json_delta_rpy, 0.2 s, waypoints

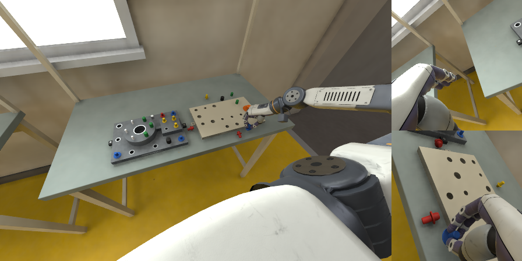R 376 -478 55, 0 0 -100, 87 50 0, 5, tips 15 38 124, 24 58 125, 6 57 125, -9 40 58, -21 40 52. L 373 399 325, 0 0 -100, -100 0 0, 96, tips 15 12 123, 21 -106 124, 4 -106 125, -13 -107 122, -28 -104 102. Base. Head -28 50. Camera 118 -37 542, 56 -30 -77, -47 -88 0

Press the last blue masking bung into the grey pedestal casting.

{"right": {"position": {"x": 14.6, "y": 25.1, "z": 38.0}, "rotation": {"roll": 0.0, "pitch": 0.1, "yaw": 0.0}, "grip": 0.00, "thumb": {"thumb_x": 0.0, "thumb_y": 8.3, "thumb_z": -2.6}, "index": {"index_x": -0.9, "index_y": -2.8, "index_z": -1.1}, "middle": {"middle_x": -0.2, "middle_y": -3.8, "middle_z": -1.8}, "ring": {"ring_x": 0.0, "ring_y": 0.7, "ring_z": -1.3}, "little": {"little_x": 0.1, "little_y": 0.7, "little_z": -0.5}}, "left": {"position": {"x": 0.0, "y": 0.3, "z": -0.2}}, "base": {"forward": 0.0, "left": -0.1, "turn_left": 0.0}, "head": {"pan": 0.8, "tilt": -0.2}}
